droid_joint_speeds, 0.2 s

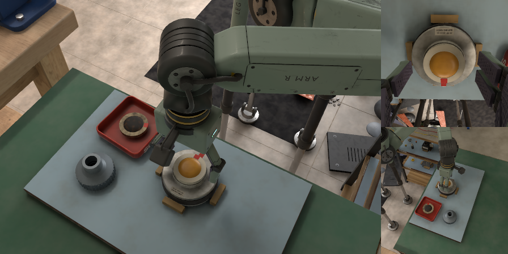R joints -66 110 74 123 66 92 -61, 600 -1 89, 1 1 -100, 1 -100 -1, 85. Torso joints 502. Camera 870 165 652, -49 -29 -82, -51 86 -1

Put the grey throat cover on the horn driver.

[0.32, 0.10, 0.03, -0.20, -0.06, 0.00, -0.51, 0.30, 0.001]
